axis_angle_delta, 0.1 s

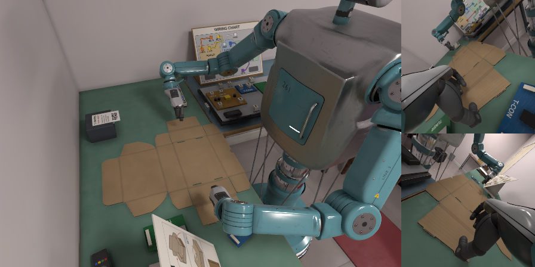R 411 -364 41, 1 11 -99, 8 99 11, 30, tips 16 16 107, 16 78 108, 6 44 74. L 447 129 40, 0 -11 -99, 7 99 -11, 30, tips 16 -16 107, 16 -78 108, 6 -44 74. Base. Camera 662 467 728, -29 -68 -67, -92 39 1

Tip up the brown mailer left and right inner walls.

right position: -0.1 -0.2 -0.5; gripper: 3.0; thumb: 0.0 -0.1 0.0; index: 0.0 0.0 0.0; middle: 0.0 0.0 0.0
left position: -0.1 -0.1 -0.6; rotation: 0.03 0.02 -1.00 0.2; gripper: 3.1; thumb: 0.0 0.1 -0.1; index: 0.0 0.0 0.0; middle: 0.0 0.0 0.0
base: 0.0 0.0 0.0
